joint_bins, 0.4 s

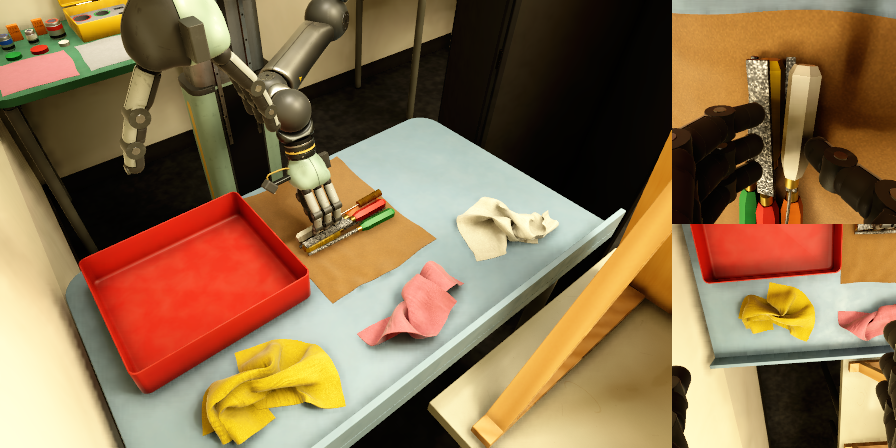R joints 127 42 -130 98 -74 25 50, 549 -309 438, 0 0 -100, 0 100 0, 126, tips 0 -75 145, 23 74 147, 0 74 147, -23 74 147. L joints 2 -5 -59 83 57 -70 1, 396 -69 47, 31 0 -95, -95 3 -31, 27, tips 0 23 145, 23 -22 146, 0 -22 146, -23 -22 146. Torso joints 917. Base. Camera 974 -440 714, -58 41 -70, 60 80 -2

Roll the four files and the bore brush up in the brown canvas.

128 128 128 128 128 128 128 255 128 128 128 128 128 128 128 128 128 128 128 128 143 137 104 143 162 104 117 56 128 128 128 128 127 128 128 128 128 128 128 128 128 128 128 128
